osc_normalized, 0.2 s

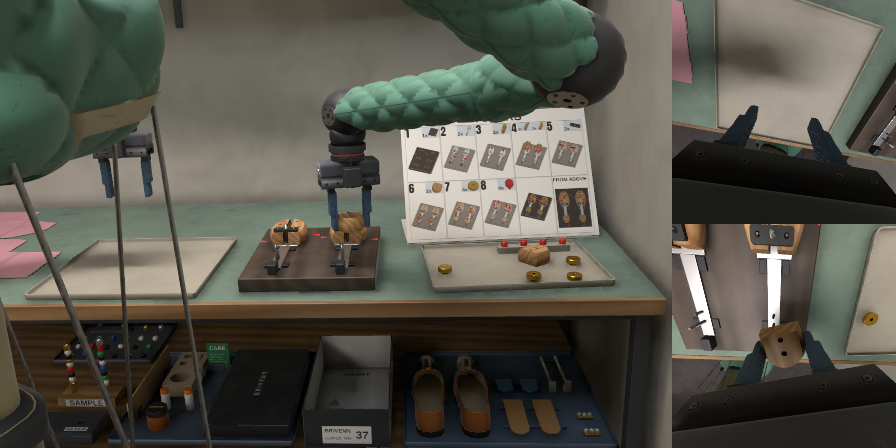R 698 -131 117, 0 0 -100, 54 -84 0, 51. L 626 326 173, 0 0 -100, 30 -95 0, 70. Base. Camera -509 -623 507, 88 38 -29, 38 -92 -5

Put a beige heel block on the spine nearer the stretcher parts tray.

[-0.085, 0.290, 0.001, -0.002, 0.002, -0.137, 0.25, 0.000, 0.000, 0.000, 0.000, 0.000, 0.000, -0.27, 0.000, 0.000, 0.000]
